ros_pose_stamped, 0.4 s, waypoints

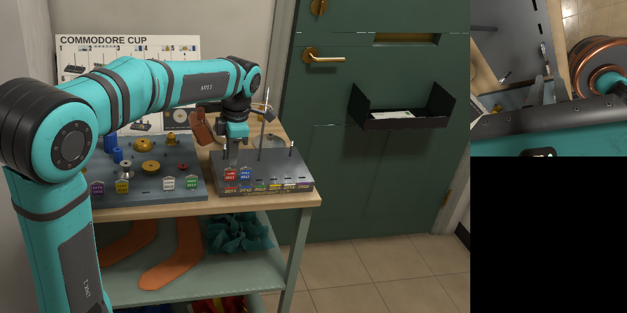R 509 -239 893, 0 0 -100, -97 -26 0, 19. Camera -502 -244 1590, 82 0 -57, 5 -100 8
pose: {position: {x: 0.5086, y: -0.2393, z: 0.8928}, orientation: {x: 0.793, y: -0.609, z: 0.001, w: 0.002}}
gripper: {position: 0.0191}

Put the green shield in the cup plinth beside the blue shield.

pose: {position: {x: 0.4851, y: -0.1417, z: 0.8680}, orientation: {x: 0.798, y: -0.603, z: 0.000, w: 0.001}}
